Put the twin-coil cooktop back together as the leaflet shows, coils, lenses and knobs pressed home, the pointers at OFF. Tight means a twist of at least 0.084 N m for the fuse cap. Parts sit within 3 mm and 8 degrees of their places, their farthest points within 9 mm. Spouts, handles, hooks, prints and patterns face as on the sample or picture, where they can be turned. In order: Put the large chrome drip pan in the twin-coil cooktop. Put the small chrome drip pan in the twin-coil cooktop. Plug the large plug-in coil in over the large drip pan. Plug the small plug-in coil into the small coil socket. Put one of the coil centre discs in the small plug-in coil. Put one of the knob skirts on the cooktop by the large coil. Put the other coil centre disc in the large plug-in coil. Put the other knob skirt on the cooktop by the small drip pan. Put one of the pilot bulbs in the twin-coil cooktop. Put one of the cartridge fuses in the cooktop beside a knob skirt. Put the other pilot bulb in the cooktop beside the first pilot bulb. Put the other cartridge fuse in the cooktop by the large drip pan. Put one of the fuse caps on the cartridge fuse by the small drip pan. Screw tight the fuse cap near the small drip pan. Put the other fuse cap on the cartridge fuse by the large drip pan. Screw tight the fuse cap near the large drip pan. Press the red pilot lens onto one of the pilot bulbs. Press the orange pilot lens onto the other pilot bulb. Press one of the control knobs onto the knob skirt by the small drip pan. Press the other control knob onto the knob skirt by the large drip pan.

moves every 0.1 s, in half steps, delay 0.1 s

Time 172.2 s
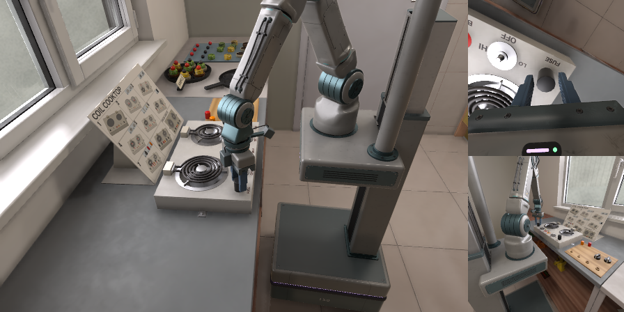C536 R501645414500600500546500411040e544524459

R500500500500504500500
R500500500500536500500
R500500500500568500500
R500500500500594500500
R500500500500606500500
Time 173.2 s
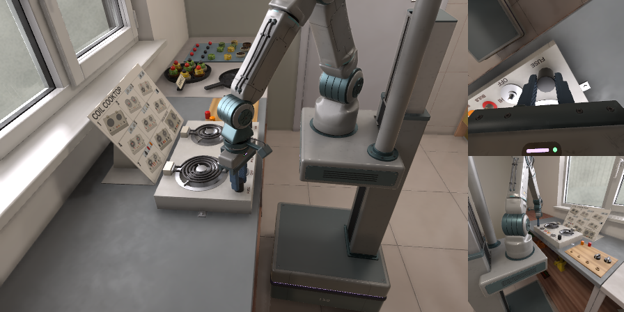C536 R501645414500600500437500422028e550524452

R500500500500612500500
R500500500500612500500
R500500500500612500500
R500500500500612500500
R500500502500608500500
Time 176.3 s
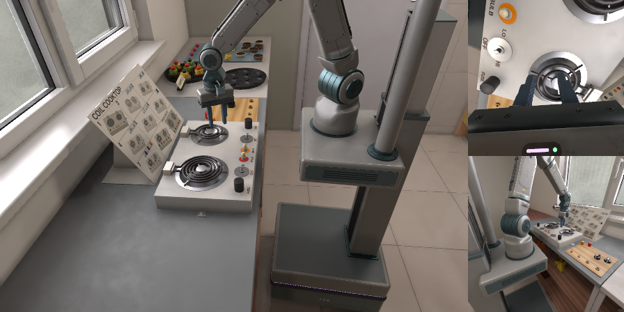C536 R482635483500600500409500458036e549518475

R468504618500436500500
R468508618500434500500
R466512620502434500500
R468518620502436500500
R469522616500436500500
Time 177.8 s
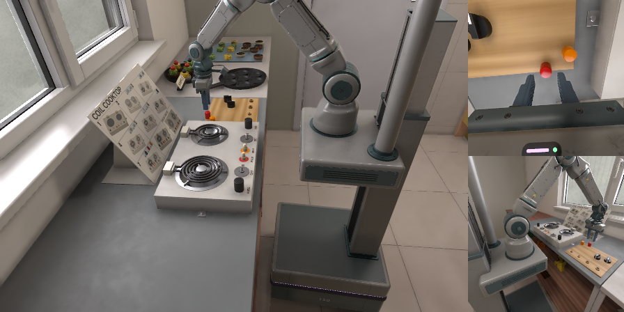C536 R467648537500600500490500401036e525532505

R500536500
R500532500e482514498
R500528500
R500524500
R500514500
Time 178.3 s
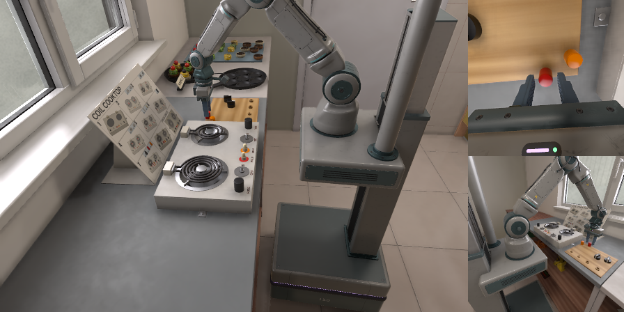C536 R467657537501600500490500401036e521536506

hold
hold
R500500500500500500482
hold
hold
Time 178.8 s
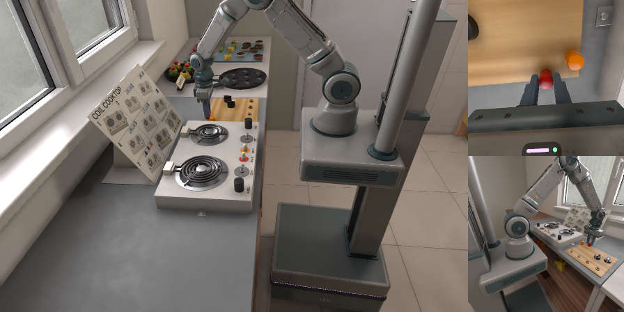C536 R467658537500600500490500401022e520536506

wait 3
R502478500
R503454496
R511434476
R520426451
R531430425
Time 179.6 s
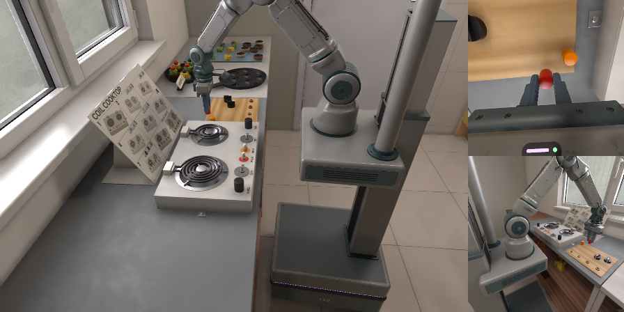C536 R468650535500600500490500401022e525532504

R539440408
R545458397
R546472391
R546484389
R546490389
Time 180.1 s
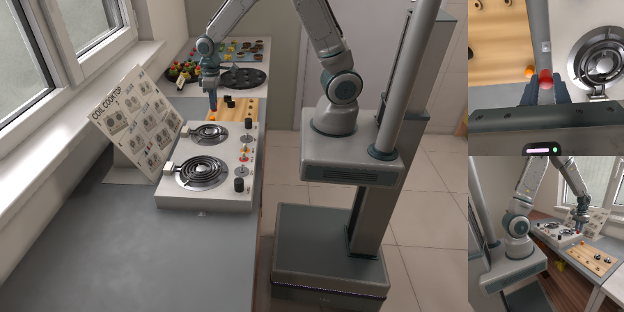C536 R478636511500600500490500401022e541520492

R546496389
R548498389
R549498387
R546498389
R546498389
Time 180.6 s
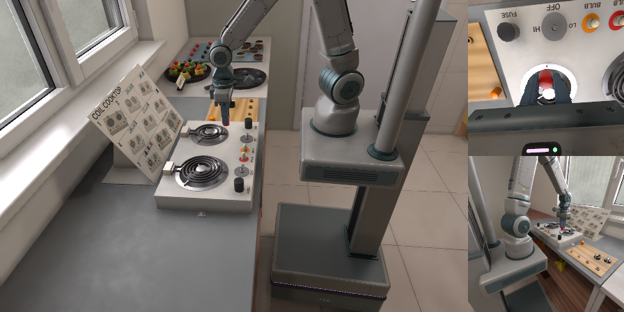C536 R491635482500600500490500401022e554515483

R546498389
R546498393
R542502402
R529516434
R514528468
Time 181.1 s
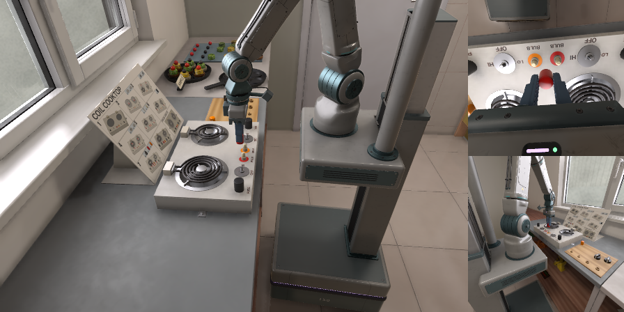C536 R503634454500600500490500401022e560513477

R504522491
hold
hold
hold
R498514502
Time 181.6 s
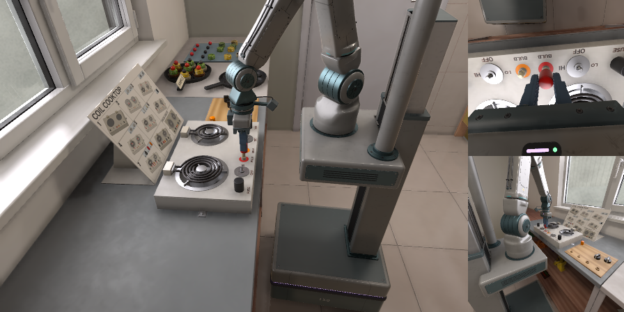C536 R505638449500600500490500401022e558514475

R498526502
R498528502
R500520500
R502514500
R500512500
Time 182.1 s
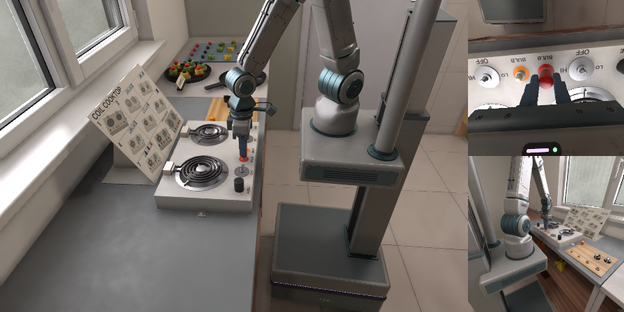C536 R504643449501600500490500401022e554516473

hold
hold
hold
R500508500500500500492
R500514500
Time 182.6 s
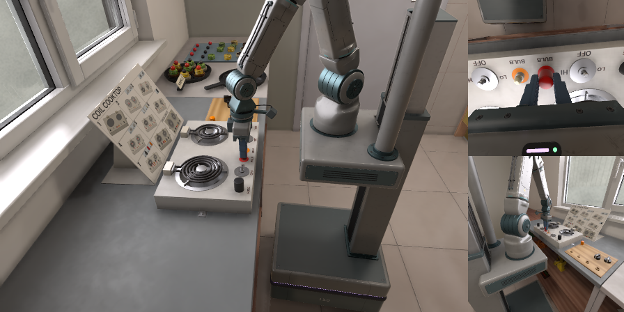C536 R504645449500600500490500401022e553516472

R500518500
R500518500500500500504
R500518500
hold
hold
hold
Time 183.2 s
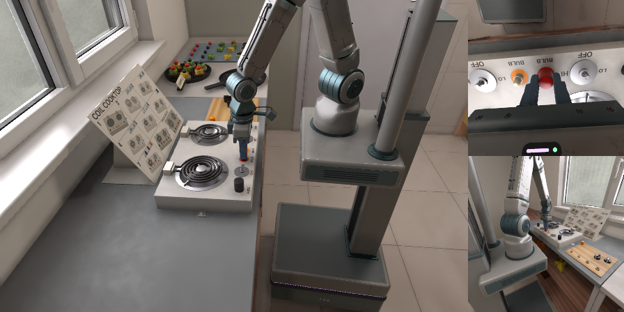C536 R504646449500600500490500401022e552517471

hold
R500508500
R500500500
R500498500
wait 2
R500498500500500500510
R500498500500500500509
R500500500
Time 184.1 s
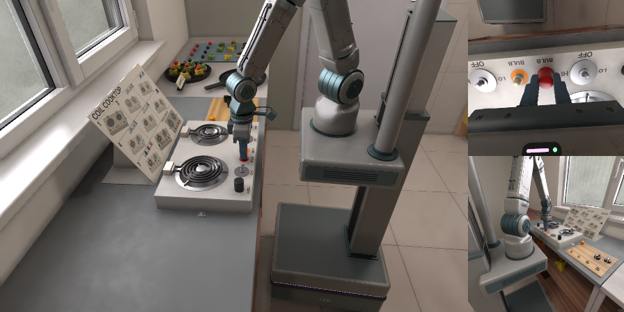C536 R504646449500600500490500401031e552517472

hold
hold
hold
R499476506
R495458517500500500505
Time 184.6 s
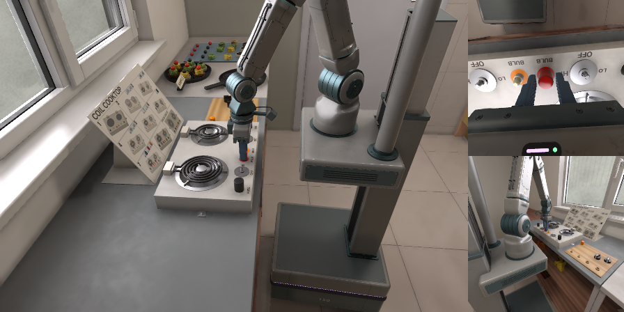C536 R504646449501600500490500401031e552517472

R479462553
R462482590
R451496613
R452502619
R452502619
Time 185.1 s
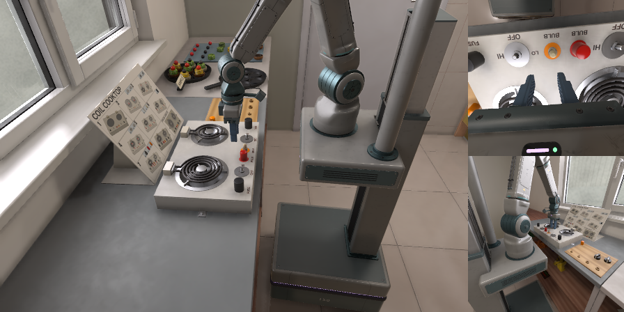C536 R496640469501600500490500401036e554515479

R450500619
R450500619
R450502619e460518529
R452504621
R452508619
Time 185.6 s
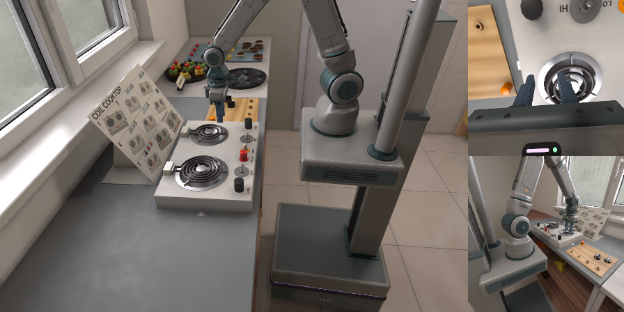C536 R483640500501600500490500401036e545518488

R453516613
R457524602
R472534568
R487538534
R496526509
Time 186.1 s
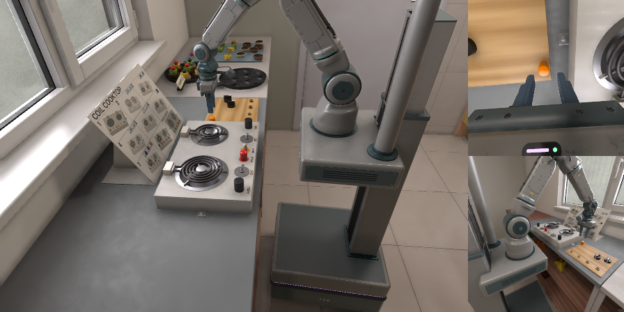C536 R473646525501600499490500401036e532526499

hold
R500500498
hold
hold
hold
R500514500
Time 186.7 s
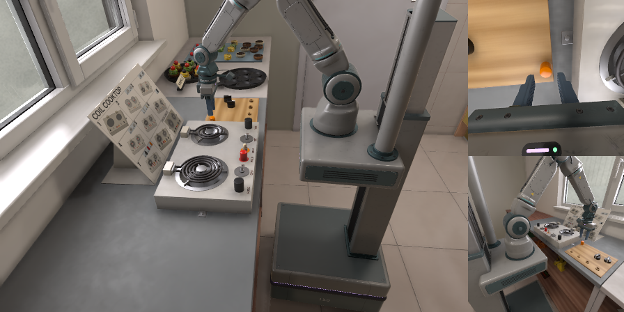C536 R473648525500600500490500401036e530528500

R500530500
R500536500
R502532500
R502528500
R500524502
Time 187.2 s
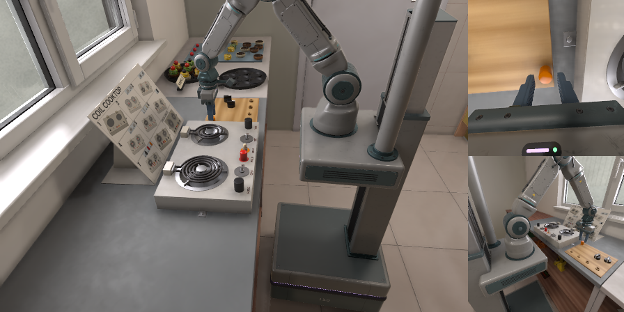C536 R473655525501600500490500401036e526530501

R500514500
R500504500
hold
R500500500500500500482
hold
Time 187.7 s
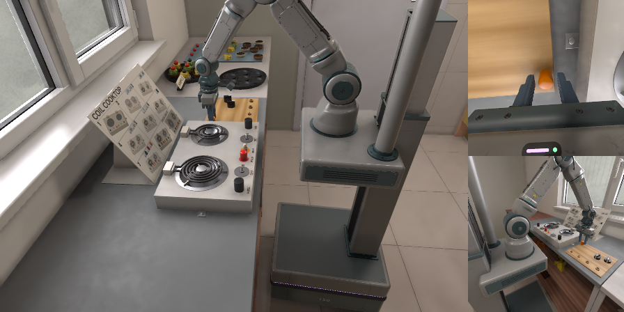C536 R473658525500600500490500401036e524532501

hold
hold
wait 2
R502478498
R506454491
R516430469
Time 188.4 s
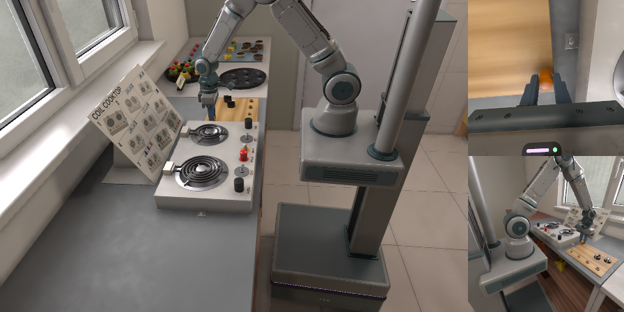C536 R473657525501600500490500401022e525531501

R527422444
R538424422500500500500
R544436411
R550456402
R554474394
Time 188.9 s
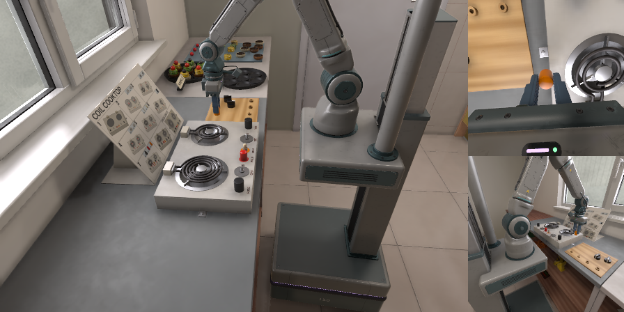C536 R481638510500600500490500401022e543519492

R556490391
R556496391
R554498392
R554498392
R553498396
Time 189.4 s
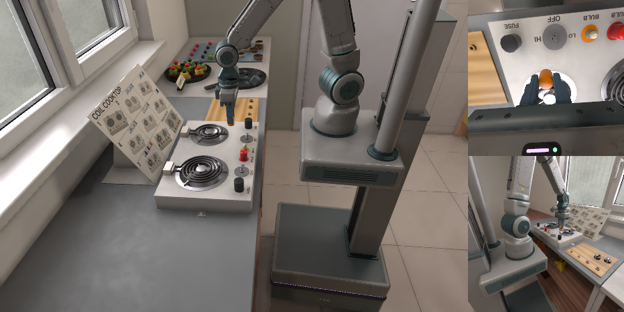C536 R495635481500600500489500401022e557514485

R549500406
R533514435
R517528467
R504524491
R500508498
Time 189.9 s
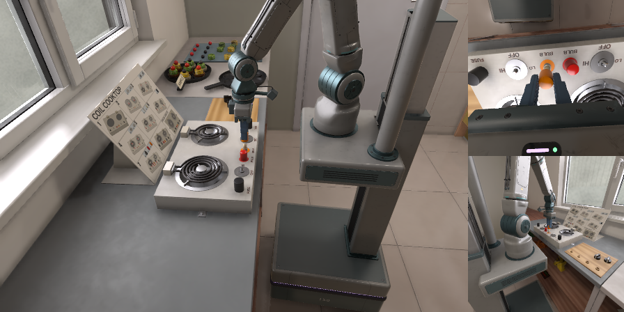C536 R505637461500600500490500401022e561513480

hold
hold
R498514500
R500526502
R500528502
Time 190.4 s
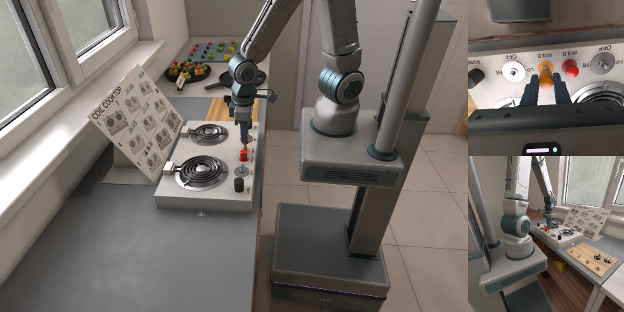C536 R505639461500600500489500401022e559514480

R500520500
R500514500
R500512500
hold
R500502500
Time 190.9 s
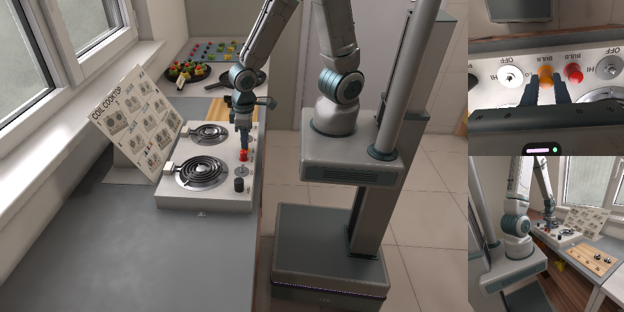C536 R505645461500600500489500401022e555515478

hold
hold
R500508500500500500492
R500514500
R500516500500500500504
R500516500
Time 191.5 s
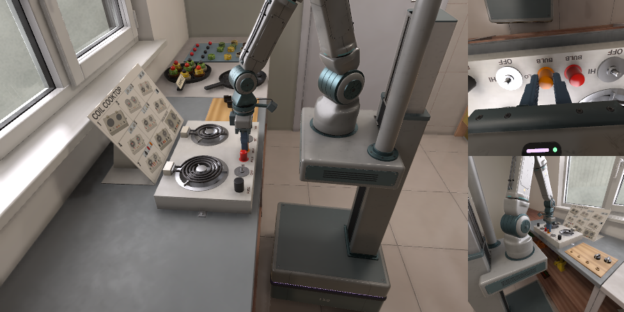C536 R505646461500600500489500401022e554516477

R500518500
hold
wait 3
R500508500
R500500500
R500498500
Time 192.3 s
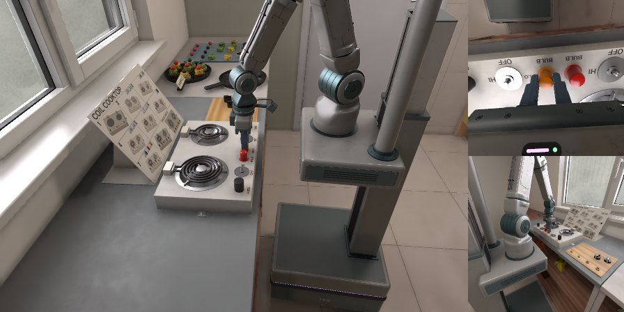C536 R505646461500600500489500401022e554516477

hold
hold
R500498500500500500510
R500500500500500500509
hold
hold
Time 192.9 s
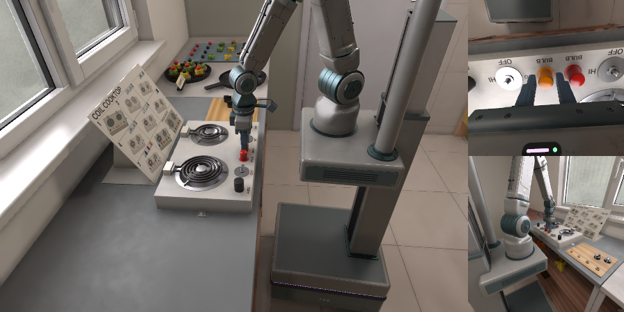C536 R505646461500600500489500401031e554516477

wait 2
R499478504
R497458514500498500493
R493452547500496500500
R487462585500496500500
R482474611500494500500
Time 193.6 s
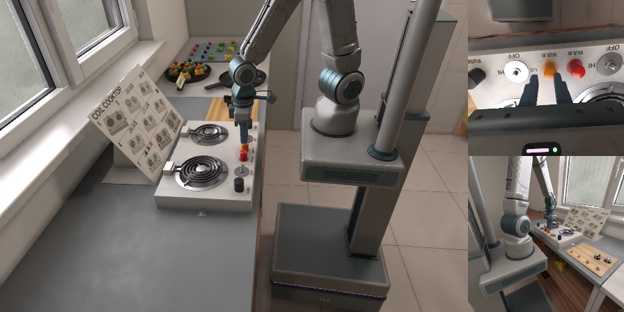C536 R505640465500600500491500400024e559513481

R481484618500494500500
R480490620500494498500
R480494622500492498500
R480496622502492500500
R480498622502494500500
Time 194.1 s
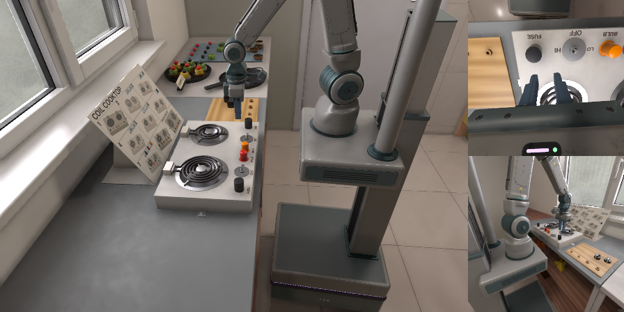C536 R499635496501600499497499400024e560513489

R480500620502494500500
R480502622500492500500
R480502620500492500500e457518532
R480504622502494500500e454520538
R480508620502492500500e452524546
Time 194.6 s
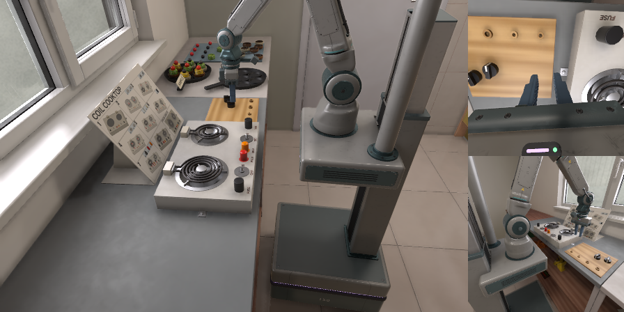C536 R494635528501600499503499400024e551516498

R480512620500492502500e453530554
R481520618500492502500
R481526617502494500500
R482536611502494500500
R483542597502494500500
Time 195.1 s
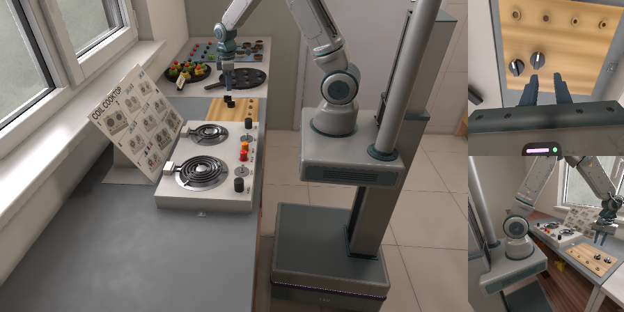C536 R489639560500600499510499400024e538525512

R490544563
R494540529
R498524508
hold
R500500498
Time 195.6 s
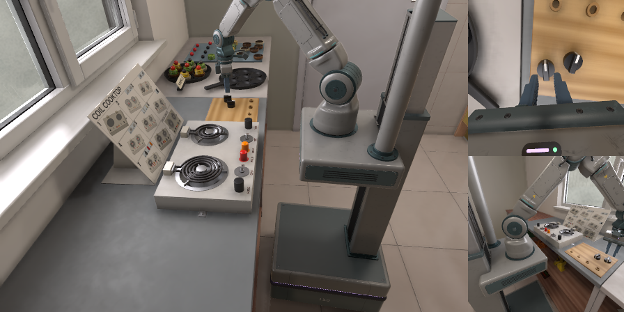C536 R487649574500600500512500401024e531534523

hold
hold
hold
R500518500500502500500
R500536502500504500500
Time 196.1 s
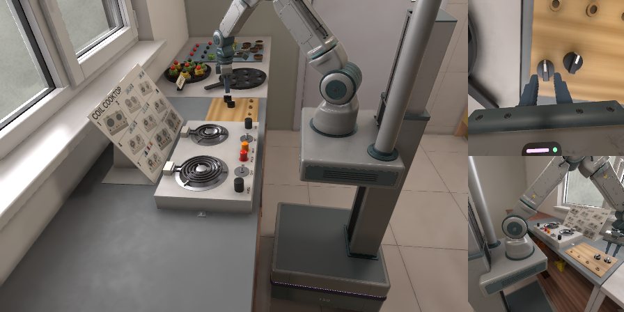C536 R487649574500600500512500401024e531534523

R500542502
R500534500
R502520498
R502508500
hold
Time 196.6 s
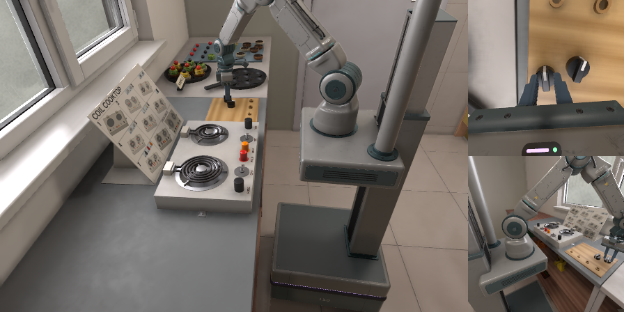C536 R487658574500600500511500401024e527538526

R500500500500500500482
hold
hold
hold
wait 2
R500476500
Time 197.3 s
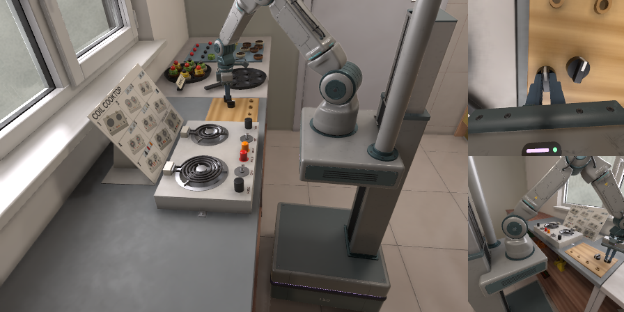C536 R487658574500600500511500401010e527538526

R501450494
R505426473500502500500
R510416447500504500500
R516418420500506500500
R521428402498508500500
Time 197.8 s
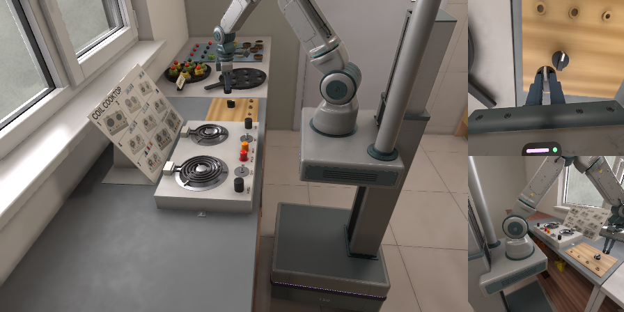C536 R488642567500600500508500400010e534529519

R524446391498508500500
R523462382498508500500
R524476376500506498500
R527486375500506498500
R527494375498508500500
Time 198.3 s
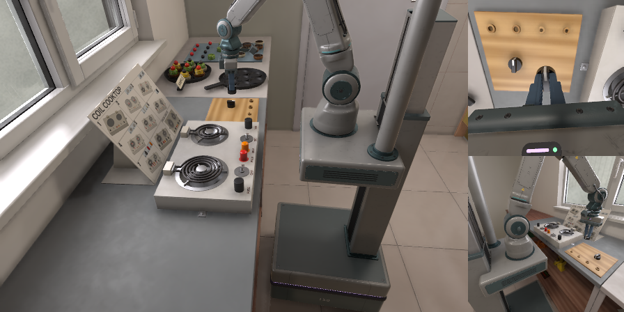C536 R494630537500600501502501400010e550517501

R526498377498508500500
R525502374498506500500
R525504374500506500500
R527506375500508500500
R526510377498508500500
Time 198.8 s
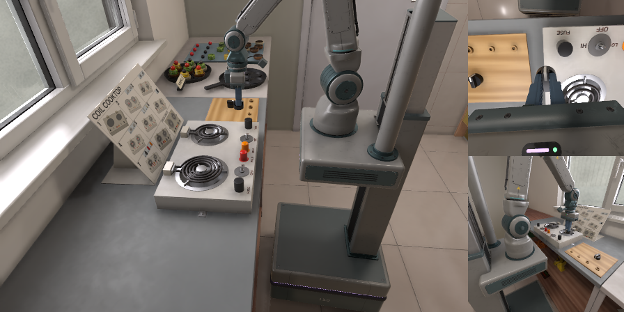C536 R501631504500600501495501400010e564512492

R523518382498506500500
R521524392498506500500
R514532427
R509536465
R502526490498502500500
